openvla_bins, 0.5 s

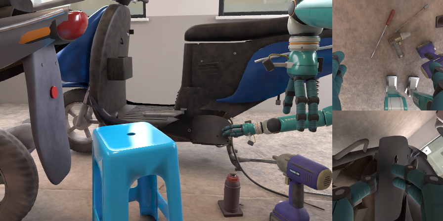R 300 116 1333, -89 19 41, -45 -42 -79, 10, tips 0 -14 143, 12 13 145, -12 15 145. L 299 12 610, 0 97 23, 16 -23 96, 126, tips 0 75 145, 12 -74 147, -12 -74 147. Camera 666, 0 -97 -23

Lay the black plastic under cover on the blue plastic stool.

124 129 105 128 105 140 1 128 127 130 128 128 128 128 127 128 128 128 128 128 128 128 255 128 128 128 128 128 128 128 128 128
